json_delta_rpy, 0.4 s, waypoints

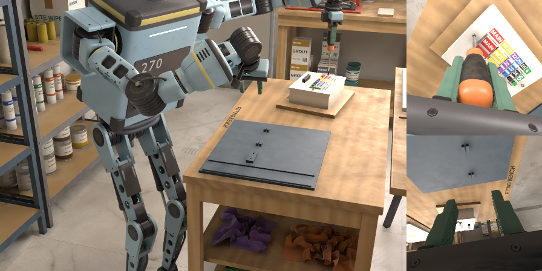R 489 11 1101, -27 49 -83, -87 -49 0, 44. L 345 707 1088, 1 0 -100, 73 -68 0, 29. Base. Camera 1457 -1217 1678, -62 65 -43, 73 69 -1

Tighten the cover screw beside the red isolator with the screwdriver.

{"right": {"position": {"x": 0.2, "y": -0.1, "z": -0.2}}, "left": {"position": {"x": 0.0, "y": 0.6, "z": -2.9}, "rotation": {"roll": -0.1, "pitch": 0.2, "yaw": -5.2}, "grip": 0.00}, "base": {"forward": 0.2, "left": -0.1, "turn_left": 0.0}}
